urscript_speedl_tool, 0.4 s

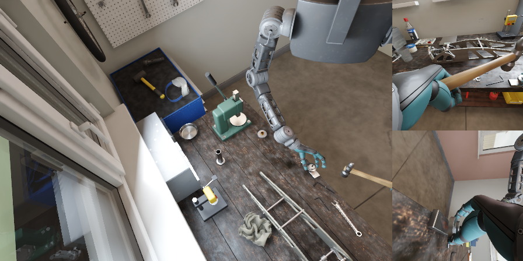R 359 1199 462, 9 65 -76, 100 -8 5, 53, tips 15 26 128, 23 82 128, 4 106 125, -13 107 122. L 620 1091 299, -27 91 33, 63 -9 77, 0, tips 11 -58 112, 20 -39 109, 5 -39 70, -8 -35 61. Base. Camera 1243, -17 83 53, 98 20 0

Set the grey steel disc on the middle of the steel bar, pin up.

speedl(in_tool([0.024, -0.004, 0.020, 0.00, 0.00, 0.00]), a=5) # right
rq_move(152) # right
set_thumb([0.000, 0.000, 0.000]) # right
set_index([0.000, 0.000, 0.000]) # right
set_middle([0.000, 0.000, 0.000]) # right
set_ring([0.000, 0.000, 0.000]) # right
speedl(in_tool([0.000, 0.000, 0.000, 0.00, 0.00, 0.00]), a=5) # left
rq_move(255) # left
set_thumb([0.000, 0.000, 0.000]) # left
set_index([0.000, 0.000, 0.000]) # left
set_middle([0.000, 0.000, 0.000]) # left
set_ring([0.000, 0.000, 0.000]) # left
set_base([0.000, 0.000, 0.000])
